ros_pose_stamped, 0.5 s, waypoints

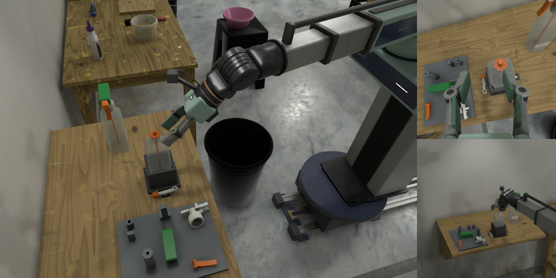R 896 181 1014, 72 -5 -69, -17 -98 -11, 52. Camera 954 719 1543, -20 -67 -72, -96 28 1
pose: {position: {x: 0.8962, y: 0.1809, z: 1.0140}, orientation: {x: -0.914, y: 0.099, z: -0.393, w: 0.017}}
gripper: {position: 0.0518}

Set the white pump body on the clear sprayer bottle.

pose: {position: {x: 0.8876, y: 0.2329, z: 0.9849}, orientation: {x: -0.920, y: 0.288, z: -0.263, w: 0.036}}
gripper: {position: 0.0569}
